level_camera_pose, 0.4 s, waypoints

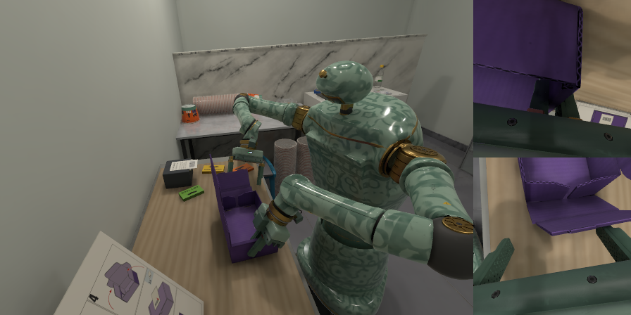R 0 490 723, -16 81 -56, -92 -34 -22, 110. L 8 524 434, -57 82 -13, 23 1 -97, 9. Base. Camera 567, -3 47 88, 100 6 0
R500622431484581444408466478110 L502631358443582487523501403009 B500500500

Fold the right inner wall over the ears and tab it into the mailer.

R505619415463582456412454488110 L502631359444582487523501403000
